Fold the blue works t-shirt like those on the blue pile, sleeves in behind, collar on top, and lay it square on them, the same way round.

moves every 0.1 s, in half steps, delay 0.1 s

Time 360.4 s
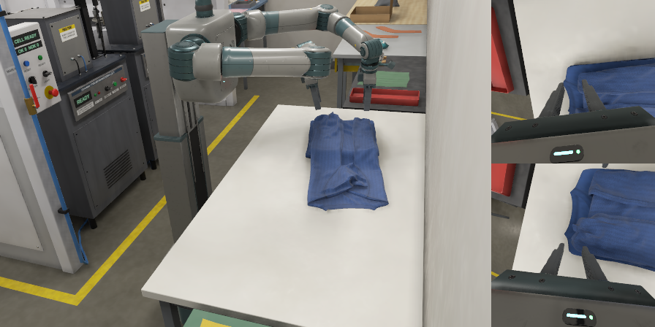C529 R569685711522596517485521403045e551607616 L619686700503598520485521403045e581601762

R497498497 L497498497
hold
R497498497 L497498497
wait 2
B500497499
B501490494
B502479488
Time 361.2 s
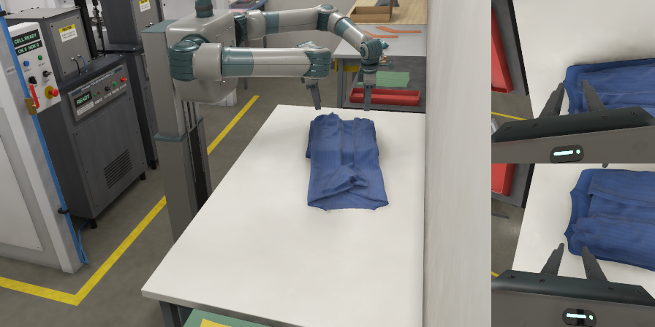C529 R569685710522596517484520403045e550607613 L619686699503598520484520403045e582601759

B503467481
B504457476
L495494491 B504448471
B504441467
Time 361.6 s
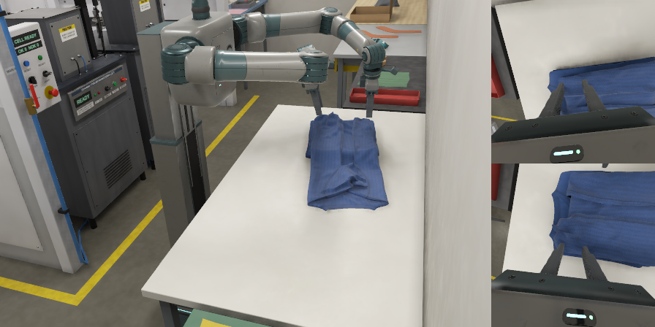C529 R567685688523596516479521404045e541607589 L616686673505598520479520404045e583601732

B504436463
B504433462
B504432461
B505433461
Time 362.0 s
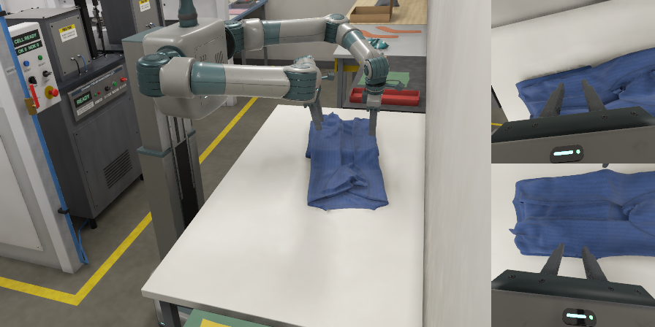C529 R561685648524596513469521407045e524607553 L608686629507598519468521407045e581601690

B505436463
B504441466
B503448470
B503457475
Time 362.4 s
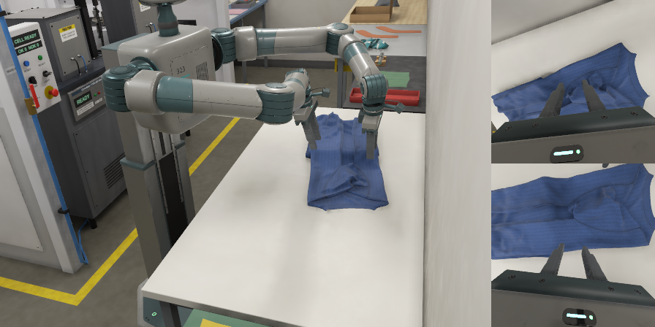C529 R551685610525596511459521411045e505607521 L596686586509598519459521411045e576601652

B503467481
B502477487
B501489493
hold
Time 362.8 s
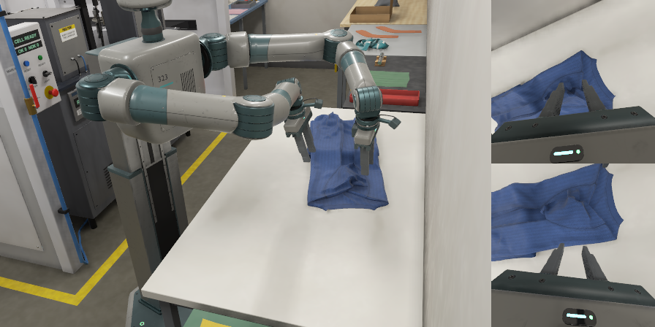C529 R544685593526596510455521413045e496607509 L588686566510598519454521414045e573601637

hold
hold
hold
hold
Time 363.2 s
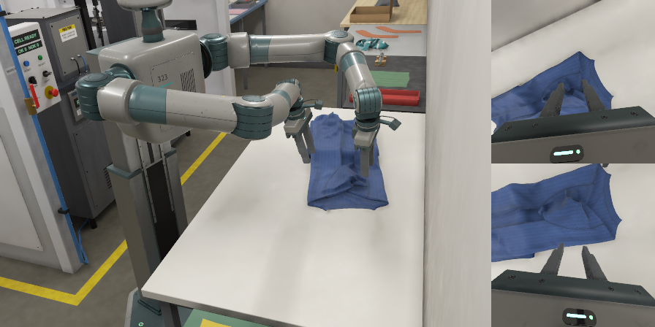C529 R545686594526596509454520413045e496607509 L588686567510598518454520413045e573601637

hold
hold
hold
hold
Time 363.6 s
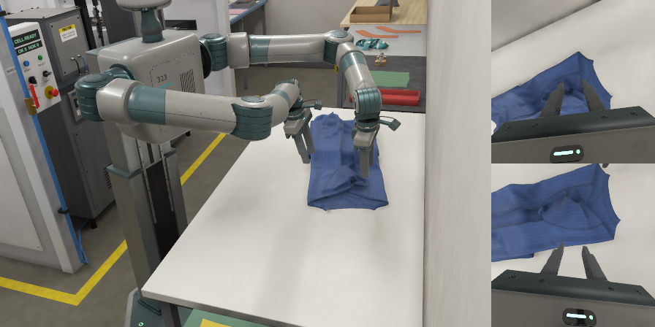C529 R544685593526596509454521413045e496607509 L588686566510598518454521414045e573601637

hold
hold
R496498495500492497500 L502498499502494496500
R496498490500486494500 L506498498502486493500
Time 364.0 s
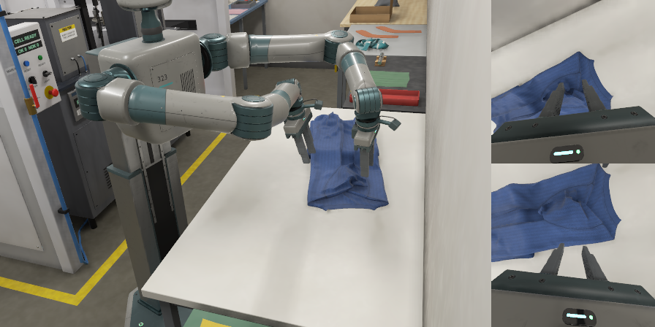C529 R544685593526596510455521413045e496607508 L588686566510598518455521413045e573601636

R495500486501480492500 L509498498502480490500
R497500484502478490500 L510498496502478487500
R495500486502476490500 L510500496502478487500
R495500486502476490500 L510500496502476487500
